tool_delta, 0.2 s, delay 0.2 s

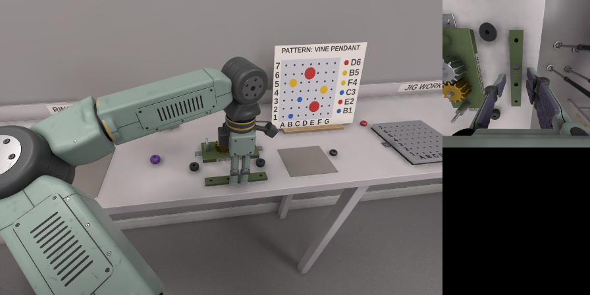R 40 407 374, 0 100 0, 13 0 -99, 40. Camera 441, 0 66 76, 100 0 0

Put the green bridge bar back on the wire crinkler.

R500500515500500500500
